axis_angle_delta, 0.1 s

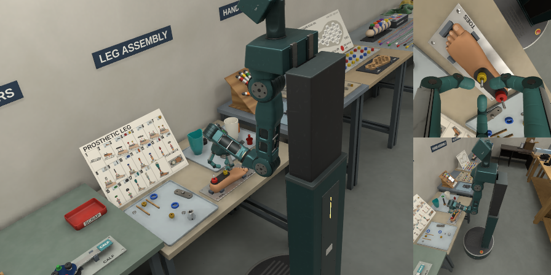R 374 -22 94, 2 0 -100, -31 95 -1, 30, tips 0 -23 136, 20 12 136, -20 12 136. Base. Camera -703 992 1119, 65 -57 -50, -71 -69 -14

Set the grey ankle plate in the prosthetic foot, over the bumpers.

position: 0.8 1.3 2.0; rotation: 0.13 -0.79 -0.59 2.5; gripper: 3.0; thumb: 0.0 0.0 0.0; index: 0.0 0.0 0.0; middle: 0.0 0.0 0.0
base: 0.0 0.0 0.0
